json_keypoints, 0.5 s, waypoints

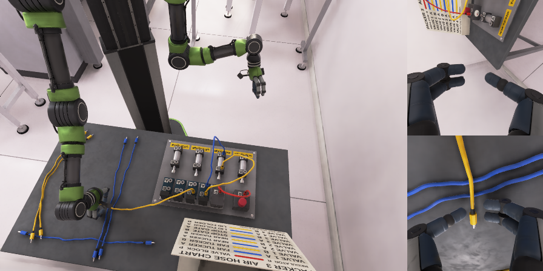R 522 -345 11, 0 0 -100, 77 -63 0, 27, tips 0 -22 129, 12 21 131, -12 22 130. L 384 479 245, 87 -17 -47, -44 21 -88, 31, tips 0 24 129, 12 -24 130, -12 -24 130. Base. Camera 922 -51 1073, -46 22 -86, 39 92 2
{"right": {"points": [522.5, -343.9, 131.4, 503.9, -329.7, 11.4, 540.0, -359.3, 11.4], "thumb": [0.0, -22.4, 129.4], "index": [11.5, 21.2, 130.8], "middle": [-11.5, 21.6, 130.5]}, "left": {"points": [279.9, 499.3, 301.5, 372.9, 484.6, 222.8, 394.9, 474.0, 267.1], "thumb": [0.0, 24.2, 129.4], "index": [11.5, -23.5, 130.2], "middle": [-11.5, -23.5, 130.2]}, "base": [0.0, 0.0, 0.000]}

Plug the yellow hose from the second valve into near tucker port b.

{"right": {"points": [517.7, -343.3, 119.1, 500.3, -328.3, -0.9, 534.8, -359.7, -0.8], "thumb": [0.0, -22.5, 129.4], "index": [11.5, 21.3, 130.7], "middle": [-11.5, 21.1, 130.4]}, "left": {"points": [279.5, 499.5, 301.5, 372.4, 484.9, 222.7, 394.7, 474.1, 267.4], "thumb": [0.0, 24.4, 129.5], "index": [11.5, -23.8, 130.3], "middle": [-11.5, -23.8, 130.3]}, "base": [0.0, -0.2, 0.000]}
